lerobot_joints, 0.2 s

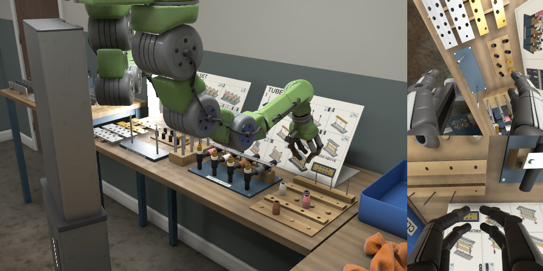R joints -17 24 26 55 148 102 59, 666 -18 961, 33 10 -94, -29 96 0, 16, tips 18 -16 146, 18 16 147, -18 17 146, -18 -16 146. L joints 61 -4 79 43 109 161 -137, 301 588 1068, 0 0 -100, 100 -9 0, 126, tips 18 74 147, 18 -74 147, -18 -74 147, -18 74 147. Torso joints 804. Base. Camera -263 -995 1529, 44 82 -35, 88 -48 0
{"right_j1.pos": -17.0, "right_j2.pos": 23.8, "right_j3.pos": 26.2, "right_j4.pos": 54.6, "right_j5.pos": 148.2, "right_j6.pos": 101.9, "right_j7.pos": 58.7, "right_grip.pos": 13, "right_thumb_x.pos": 18.3, "right_thumb_y.pos": -16.0, "right_thumb_z.pos": 146.5, "right_index_x.pos": 18.4, "right_index_y.pos": 16.0, "right_index_z.pos": 146.7, "right_middle_x.pos": -18.4, "right_middle_y.pos": 16.6, "right_middle_z.pos": 146.4, "right_ring_x.pos": -18.4, "right_ring_y.pos": -15.6, "right_ring_z.pos": 146.3, "left_j1.pos": 60.6, "left_j2.pos": -4.5, "left_j3.pos": 79.2, "left_j4.pos": 42.7, "left_j5.pos": 108.8, "left_j6.pos": 160.6, "left_j7.pos": -136.9, "left_grip.pos": 100, "left_thumb_x.pos": 18.4, "left_thumb_y.pos": 74.0, "left_thumb_z.pos": 146.6, "left_index_x.pos": 18.4, "left_index_y.pos": -74.1, "left_index_z.pos": 146.5, "left_middle_x.pos": -18.4, "left_middle_y.pos": -74.1, "left_middle_z.pos": 146.5, "left_ring_x.pos": -18.4, "left_ring_y.pos": 74.1, "left_ring_z.pos": 146.5, "t1.pos": 804.2, "forward.pos": 0.0, "left.pos": 0.0, "turn_left.pos": 0.0}

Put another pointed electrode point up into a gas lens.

{"right_j1.pos": -14.6, "right_j2.pos": 23.9, "right_j3.pos": 26.2, "right_j4.pos": 54.5, "right_j5.pos": 149.2, "right_j6.pos": 101.8, "right_j7.pos": 56.5, "right_grip.pos": 13, "right_thumb_x.pos": 18.3, "right_thumb_y.pos": -15.9, "right_thumb_z.pos": 146.5, "right_index_x.pos": 18.4, "right_index_y.pos": 15.9, "right_index_z.pos": 146.7, "right_middle_x.pos": -18.4, "right_middle_y.pos": 17.1, "right_middle_z.pos": 146.4, "right_ring_x.pos": -18.4, "right_ring_y.pos": -15.5, "right_ring_z.pos": 146.4, "left_j1.pos": 60.6, "left_j2.pos": -4.6, "left_j3.pos": 79.3, "left_j4.pos": 42.7, "left_j5.pos": 108.8, "left_j6.pos": 160.7, "left_j7.pos": -136.9, "left_grip.pos": 100, "left_thumb_x.pos": 18.4, "left_thumb_y.pos": 74.0, "left_thumb_z.pos": 146.6, "left_index_x.pos": 18.4, "left_index_y.pos": -74.1, "left_index_z.pos": 146.5, "left_middle_x.pos": -18.4, "left_middle_y.pos": -74.1, "left_middle_z.pos": 146.5, "left_ring_x.pos": -18.4, "left_ring_y.pos": 74.1, "left_ring_z.pos": 146.5, "t1.pos": 804.2, "forward.pos": 0.1, "left.pos": 0.0, "turn_left.pos": 0.0}
